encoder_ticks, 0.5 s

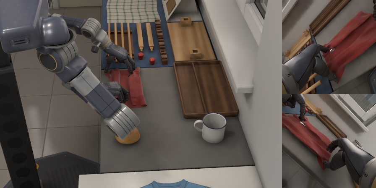R joints 45 46 -146 126 -27 -102 105, 303 -82 23, 29 0 -96, 96 -1 29, 39, tips 15 20 124, 24 74 125, 7 73 125, -10 40 66, -21 39 59. L joints 82 41 -119 121 18 -64 30, 377 128 15, 0 0 -100, -93 38 0, 96, tips 15 12 123, 24 -106 124, 6 -107 125, -10 -40 66, -21 -39 60. Torso joints 530. Base. Camera -55 -1379 1155, 26 73 -63, 94 -34 0
2561,2573,388,3477,1736,890,3245,39,15,20,124,24,74,125,7,73,125,-10,40,66,-21,39,59,2979,2517,695,3426,2248,1319,2390,96,15,12,123,24,-106,124,6,-107,125,-10,-40,66,-21,-39,60,530,0,0,2048

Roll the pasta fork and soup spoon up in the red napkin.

2556,2571,411,3506,1743,867,3215,41,16,18,125,24,74,125,7,73,125,-10,40,66,-21,39,59,2959,2523,737,3461,2274,1272,2387,71,15,-7,124,24,-90,125,6,-90,125,-10,-40,66,-21,-38,59,530,0,0,2048
